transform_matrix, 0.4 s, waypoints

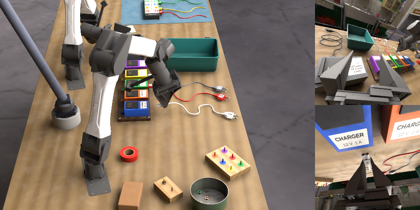R 353 -36 855, 40 -4 -91, 15 99 3, 17. L 294 388 949, 81 -57 -14, -55 -82 15, 75. Camera -19 -1559 1950, 18 80 -57, 97 -24 -2
right matrix: -0.902 0.155 0.403 0.353 0.152 0.988 -0.040 -0.036 -0.405 0.025 -0.914 0.855; gripper: 0.017
left matrix: 0.203 -0.547 0.812 0.294 0.049 -0.823 -0.566 0.388 0.978 0.155 -0.140 0.949; gripper: 0.075

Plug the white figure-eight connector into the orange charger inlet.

right matrix: -0.907 0.188 0.377 0.373 0.181 0.982 -0.056 -0.009 -0.381 0.018 -0.925 0.854; gripper: 0.007
